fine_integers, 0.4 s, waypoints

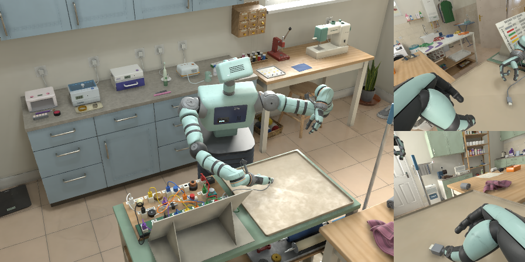R 564 83 77, -69 46 -56, 55 83 1, 16, tips 13 20 104, 13 59 106, 5 36 62. L 430 334 243, 0 -51 -86, -100 0 0, 16, tips 13 -19 105, 12 -59 105, 5 -36 62. Base. Camera 1960 -445 1320, -83 11 -55, 15 99 -2
56435,8267,7679,-6274,-20882,-3440,1551,1250,1966,10420,1262,5915,10567,541,3639,6219,43030,33372,24295,19258,-19211,5254,1580,1271,-1943,10465,1249,-5944,10544,510,-3622,6195,0,0,0

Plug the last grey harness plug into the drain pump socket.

54714,10387,3291,-6455,-20452,-3677,1485,1193,2004,10419,1256,5875,10561,537,3634,6224,42980,33350,24283,19260,-19220,5242,1539,1278,-1928,10467,1236,-5914,10564,491,-3652,6207,1,1,0
